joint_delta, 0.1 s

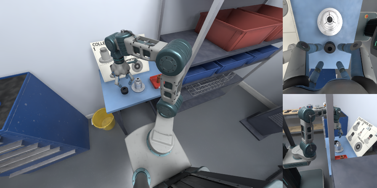R joints 37 -71 4 99 1 77 -103, 477 88 121, 0 -1 -100, -71 70 0, 69, tips 0 -44 157, 44 0 157, 0 44 157, -43 0 157. Torso joints 490. Camera 8 137 602, 54 -21 -81, -36 -93 0

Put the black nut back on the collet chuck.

R502487521545490431521500t500500500i500500500m500500500r500500500
